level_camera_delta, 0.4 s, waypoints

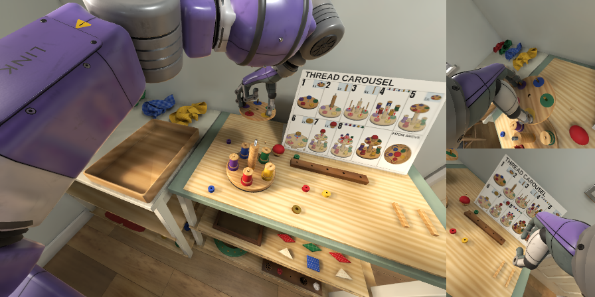R 466 205 198, 0 100 -1, 17 1 99, 12, tips 17 28 106, 18 66 108, 6 43 74, -10 40 66. L 101 223 427, 2 100 3, 78 1 -63, 80, tips 14 0 125, 24 -95 126, 6 -96 125, -10 -43 56. Base. Head 20 43. Camera 435, 0 68 73, 100 0 0

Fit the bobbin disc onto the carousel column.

R500499500500500500501t500500500i499500500m500500500r500500500 L493502409499467500485t502489500i499506501m500506500r500499499 B500500500
